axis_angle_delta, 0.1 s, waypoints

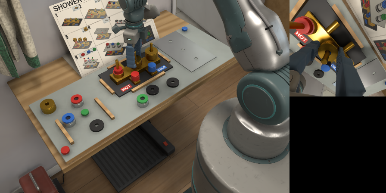R 590 9 78, 0 0 -100, 58 -81 0, 51. Camera -152 469 773, 57 -38 -73, -58 -81 -4

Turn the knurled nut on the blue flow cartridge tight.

position: -1.1 -0.5 0.0; rotation: -0.01 0.02 -1.00 24.4; gripper: 4.0
